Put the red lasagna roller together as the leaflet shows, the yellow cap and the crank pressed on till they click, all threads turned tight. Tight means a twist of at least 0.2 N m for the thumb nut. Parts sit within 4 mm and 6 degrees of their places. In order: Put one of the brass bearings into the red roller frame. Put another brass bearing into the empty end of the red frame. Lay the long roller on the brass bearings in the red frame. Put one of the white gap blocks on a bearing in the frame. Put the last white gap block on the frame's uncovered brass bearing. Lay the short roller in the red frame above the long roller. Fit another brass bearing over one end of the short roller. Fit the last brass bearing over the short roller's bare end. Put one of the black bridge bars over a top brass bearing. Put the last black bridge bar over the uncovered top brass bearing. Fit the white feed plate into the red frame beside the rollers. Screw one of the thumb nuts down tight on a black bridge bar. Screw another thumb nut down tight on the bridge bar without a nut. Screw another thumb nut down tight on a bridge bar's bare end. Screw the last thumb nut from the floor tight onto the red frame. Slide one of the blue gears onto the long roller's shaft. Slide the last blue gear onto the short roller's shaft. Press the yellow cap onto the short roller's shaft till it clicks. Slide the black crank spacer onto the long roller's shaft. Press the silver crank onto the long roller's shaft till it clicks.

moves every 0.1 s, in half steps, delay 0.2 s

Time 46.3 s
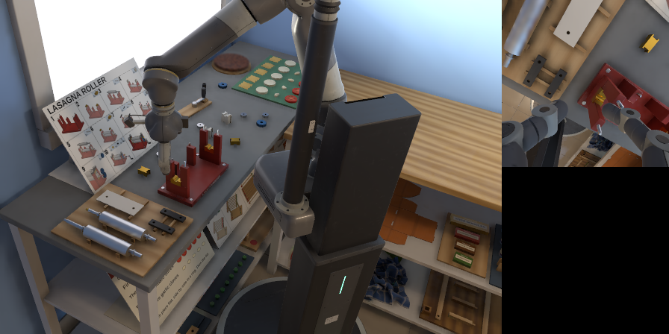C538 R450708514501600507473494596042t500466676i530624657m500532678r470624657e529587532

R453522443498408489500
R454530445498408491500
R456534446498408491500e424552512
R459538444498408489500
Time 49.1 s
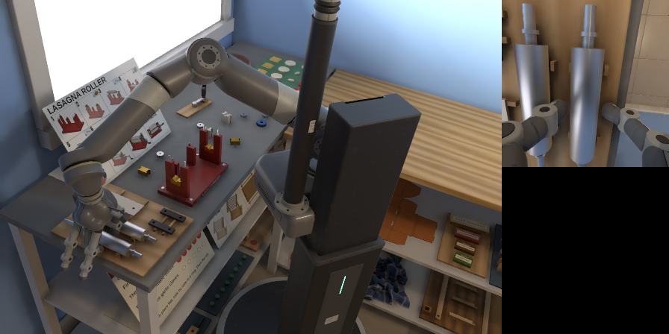C538 R417743471506599513456514411042t500466676i530624657m500531678r470624657e478632524

Rm500495500
Rt500505500m500495500
Rt500504500m500495500
Rt500501500m500495500
Rm500499500
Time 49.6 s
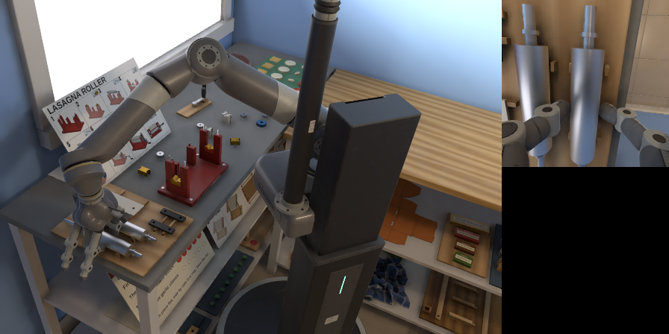C538 R417743471506599513456514411033t500470676i530624657m500526679r470624657e478632524

Rt500513496i500498502m500480493r500497503
Rt500527490i500495504m500462482r500495505
Rt500535484i500491507m500451471r500493506
Ri500492506r500492506
Rt500534484i500492506m500450470r500492506
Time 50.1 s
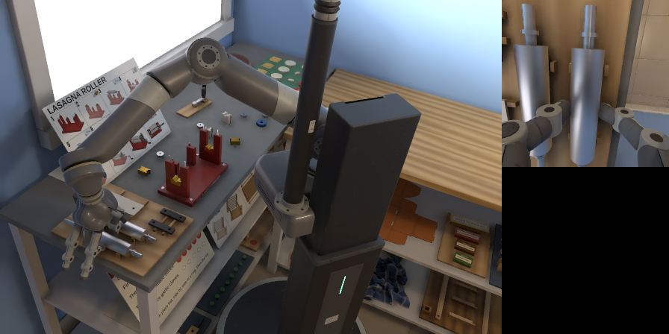C538 R417744472506599513456514411028t500472675i530619662m500524678r470620661e478632524

Ri500492505r500492506
Ri500492505r500492505
Ri500492505r500492505
Ri500492505r500492505
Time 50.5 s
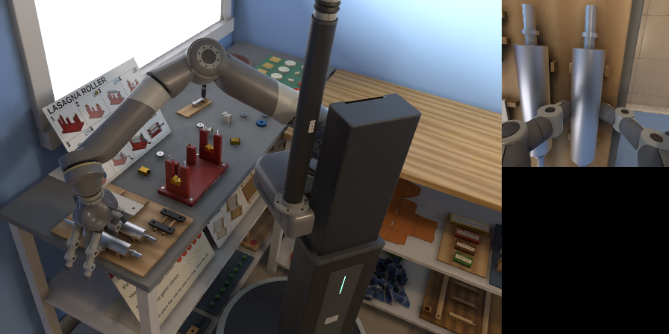C538 R417744472506599513456514411028t500473675i530609669m500524678r470610668e478632524

Ri500492505r500492505
R500496500i500493504r500492504
hold
hold
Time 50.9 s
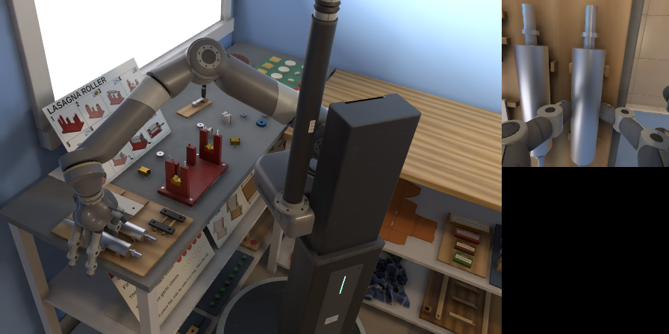C538 R417744472506599513456514411028t500473675i530599675m500524678r470599675e478632524

R502478500i500498500r500497501
R503460503500504502500
R513444517500514502500t500533485i500498501r500498501
R521432535500524502500
